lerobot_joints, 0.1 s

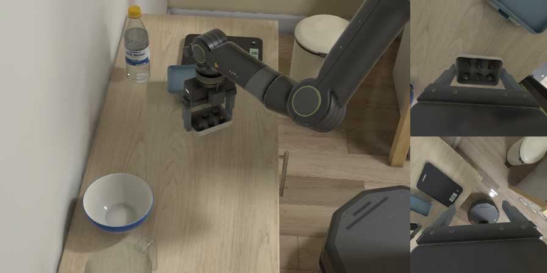R joints 56 -18 63 -5 -116 24, 599 26 278, 0 0 -100, 0 -100 0, 110. L joints -2 42 90 42 -88 -13, 384 491 72, 0 1 -100, -23 -97 -1, 99. Torso joints 793. Camera -496 1286 1172, 53 -48 -70, -65 -76 2
{"right_j1.pos": 55.7, "right_j2.pos": -18.1, "right_j3.pos": 62.6, "right_j4.pos": -5.3, "right_j5.pos": -115.9, "right_j6.pos": 24.1, "right_grip.pos": 100, "left_j1.pos": -1.6, "left_j2.pos": 42.4, "left_j3.pos": 90.3, "left_j4.pos": 41.7, "left_j5.pos": -88.3, "left_j6.pos": -13.4, "left_grip.pos": 90, "t1.pos": 793.0}

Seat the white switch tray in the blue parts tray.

{"right_j1.pos": 55.8, "right_j2.pos": -18.0, "right_j3.pos": 62.4, "right_j4.pos": -5.2, "right_j5.pos": -115.8, "right_j6.pos": 24.1, "right_grip.pos": 100, "left_j1.pos": 2.9, "left_j2.pos": 41.4, "left_j3.pos": 92.0, "left_j4.pos": 40.8, "left_j5.pos": -94.0, "left_j6.pos": -15.8, "left_grip.pos": 80, "t1.pos": 792.9}
